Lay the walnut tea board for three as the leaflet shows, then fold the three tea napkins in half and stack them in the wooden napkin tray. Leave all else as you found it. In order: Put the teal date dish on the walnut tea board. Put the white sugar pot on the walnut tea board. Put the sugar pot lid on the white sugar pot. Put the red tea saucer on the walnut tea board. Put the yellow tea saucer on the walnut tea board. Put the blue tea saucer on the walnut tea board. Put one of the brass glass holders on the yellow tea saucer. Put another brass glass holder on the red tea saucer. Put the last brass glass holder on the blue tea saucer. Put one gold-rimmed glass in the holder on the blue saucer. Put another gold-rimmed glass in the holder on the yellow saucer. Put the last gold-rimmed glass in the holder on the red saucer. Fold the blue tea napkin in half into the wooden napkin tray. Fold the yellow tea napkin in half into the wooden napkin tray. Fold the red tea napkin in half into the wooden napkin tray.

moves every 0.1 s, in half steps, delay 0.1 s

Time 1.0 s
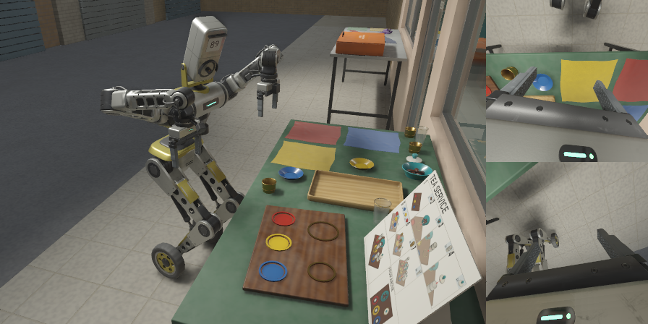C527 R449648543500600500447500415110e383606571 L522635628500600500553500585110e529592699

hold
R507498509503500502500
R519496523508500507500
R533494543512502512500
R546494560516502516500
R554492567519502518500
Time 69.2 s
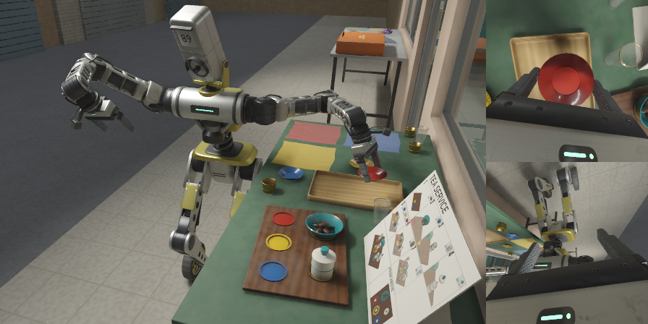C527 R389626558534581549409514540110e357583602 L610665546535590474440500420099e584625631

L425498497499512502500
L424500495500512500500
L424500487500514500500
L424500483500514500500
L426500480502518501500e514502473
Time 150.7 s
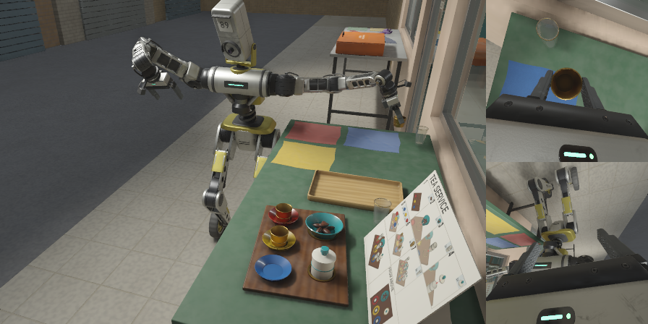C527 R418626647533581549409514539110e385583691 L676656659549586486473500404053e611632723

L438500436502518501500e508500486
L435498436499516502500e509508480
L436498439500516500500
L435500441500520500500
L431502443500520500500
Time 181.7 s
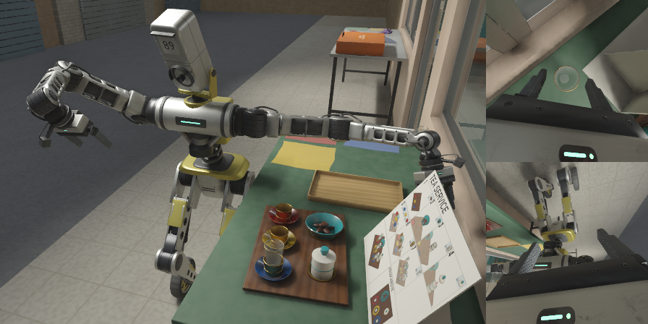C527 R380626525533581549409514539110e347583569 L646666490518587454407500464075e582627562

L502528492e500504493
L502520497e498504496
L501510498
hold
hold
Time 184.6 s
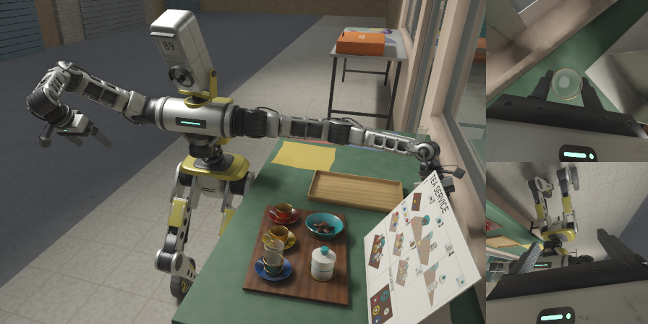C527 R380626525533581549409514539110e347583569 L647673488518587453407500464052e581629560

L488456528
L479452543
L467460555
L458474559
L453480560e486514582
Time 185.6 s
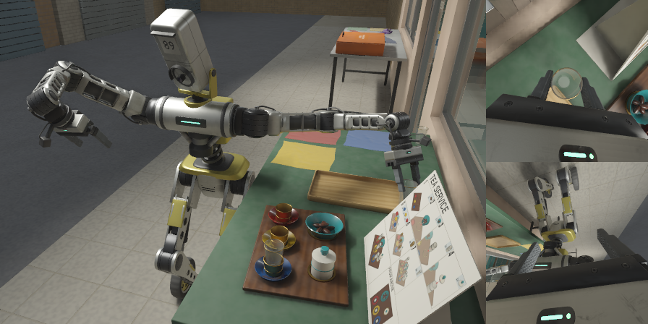C527 R380626525533581549409514539110e347583569 L627657512519587453407500463052e576631593

L421492504e484506535
L419492499e486508527
L420492494501502503500e491506515
L421492493
L421494495499502502500
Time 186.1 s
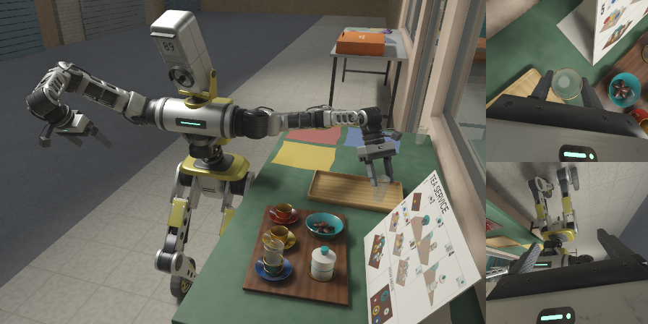C527 R380626525533581549409514539110e347583569 L606654513518587453407501464052e572632602

L421494495
L421492495500502500500e497500505
L421492495e500500500
L421492493e504498493
L423492489
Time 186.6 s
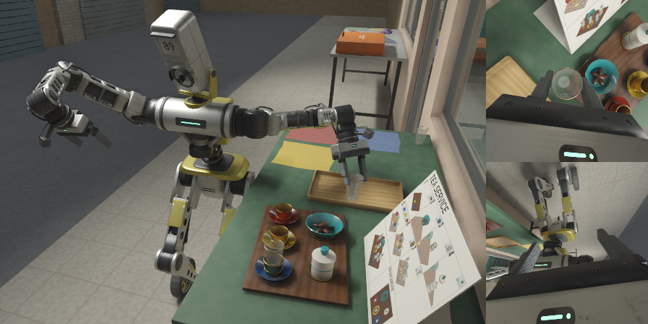C527 R380626525533581549409514539110e347583569 L584653512518586453406501465052e571632605

L423494485499502502500
L424494483
L425494477502504501500
L427496471502504501500e528486440
L428496464500506500500
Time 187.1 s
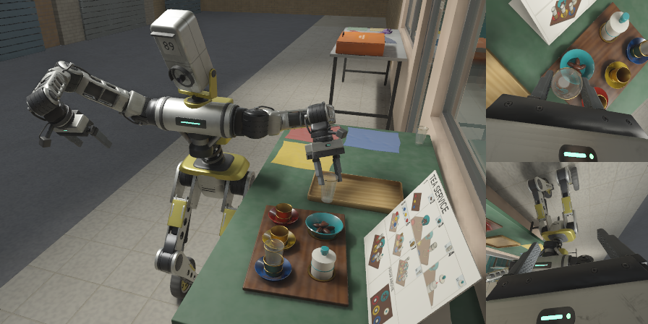C527 R380626525533581549409514539110e347583569 L563651508517587453406500467052e575628598

L430494461500508500500
L433496456500508500500
L435498452499508502500
L439500450499508502500
L441498447500508500500
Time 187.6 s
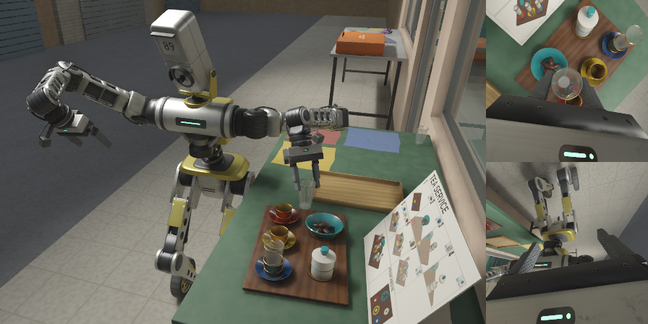C527 R380626525533581549409514539110e347583569 L544650496514587452404500473052e581623575

L442498445500508500500
L442500445500508500500
L445506447500506500500
L450512452499506502500
L469524470
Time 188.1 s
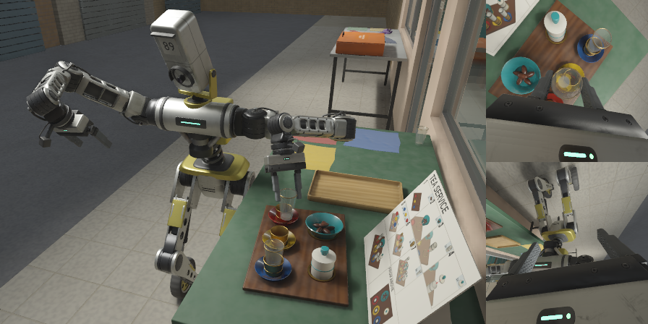C527 R380626525533581549409514539110e347583569 L528650482510587451402500480052e579622548

L488530488498502499500
L498522499
hold
hold
hold
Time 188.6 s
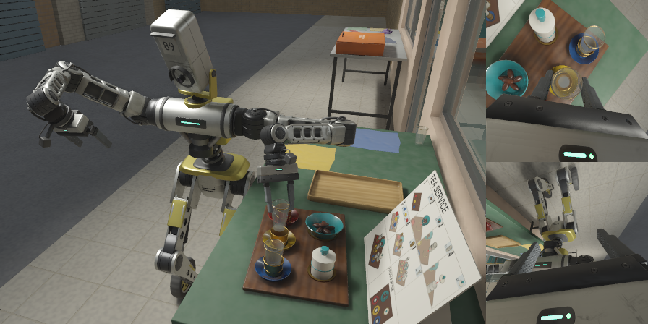C527 R380626525533581549409514539110e347583569 L523656477510586451402500481052e578622543

hold
L500502500
L500506500
L502510501
L502510501
L502510501
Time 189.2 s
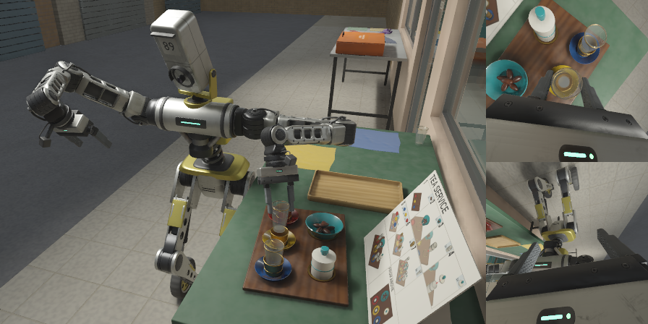C527 R380626525533581549409514539110e347583569 L524657478509586451402500482052e578622543

L500510500
L500512500
L500512500
L500510500
L500510500
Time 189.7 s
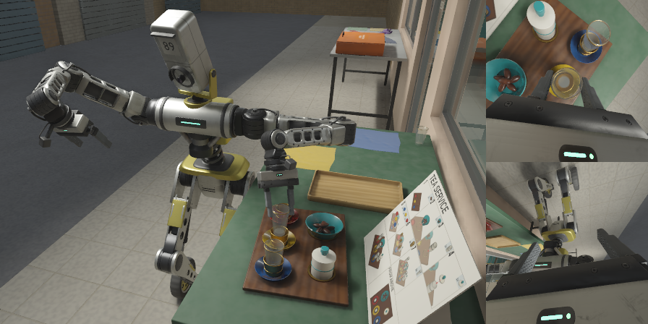C527 R380626525533581549409514539110e347583569 L524660478509586451402500482052e578622544

L500510500
L500510500
L500510500
L500510500
L500510500
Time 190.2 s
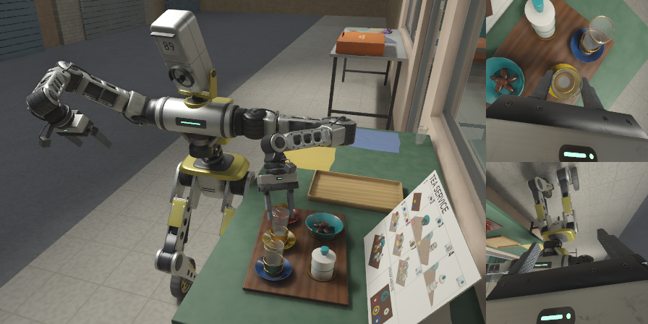C527 R380626525533581549409514539110e347583569 L524663478509586451402500482052e578622544

L500510500
L500510500
L500506500
L500504500
L500504500
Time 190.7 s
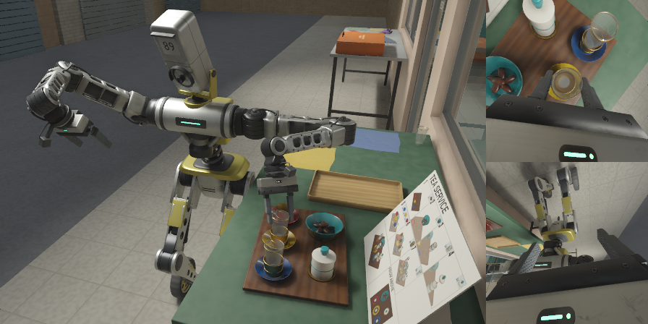C527 R380626525533581549409514539110e347583569 L524666477509586451402500482052e578622545

L500504500
L500504500
L500504500
L500504500
hold
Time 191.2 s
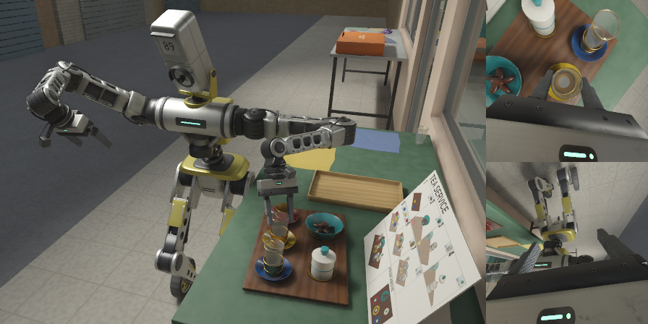C527 R380626525533581549409514539110e347583569 L524667477509586451402500482052e578622545

L500502500
L500504500
L500504500
L500504500
L500506500
hold
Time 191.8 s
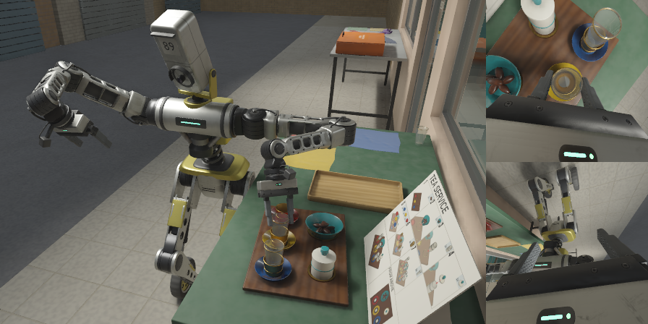C527 R380626525533581549409514539110e347583569 L524668477510586450402500482052e578622545

L500500500
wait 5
L500500500500500500523
hold
hold
hold
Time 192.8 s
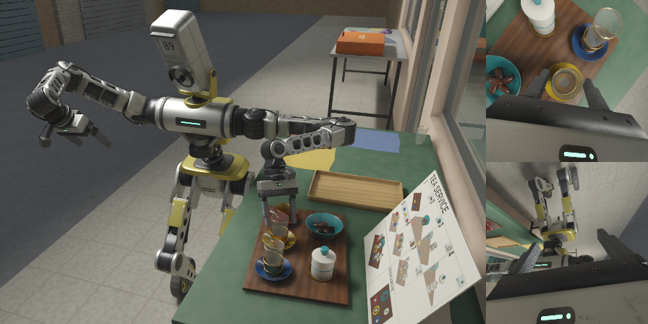C527 R380626525533581549409514539110e347583569 L524668477510586451402500482075e578622545

hold
hold
L501480503
L501454505
L510432511500498500500
L525424517500494500500
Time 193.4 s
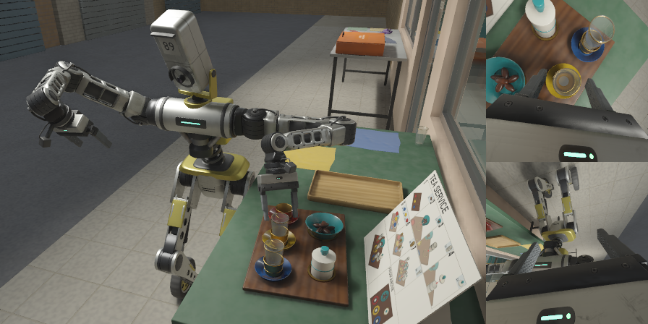C527 R380626525533581549409514539110e347583569 L524661478510586451402500481075e579622545

L555446528500488500500
L582476539500480500500
L591492542500478500500
L593496543498478499500e504498603
L593498543498478499500
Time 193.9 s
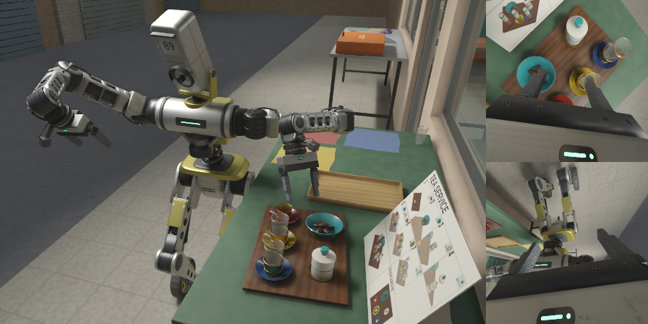C527 R380626525533581549409514539110e347583569 L543651487517586452406500467075e582619562

L593498543498478499500
L594498542498478499500
L593498543500476500500e483506576
L595498544500476500500e481512568
L595500544499478497500
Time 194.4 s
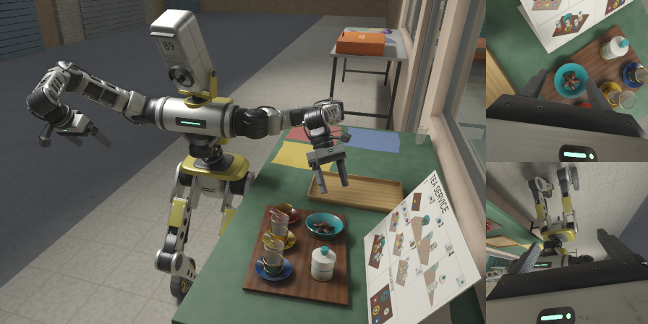C527 R380626525533581549409514539110e347583569 L569650499527586456415499447075e579620588

L592500545499478497500
L591500547498478499500
L591500547498476499500
L591500547499474497500e484506530
L592502549499474497500e486506524
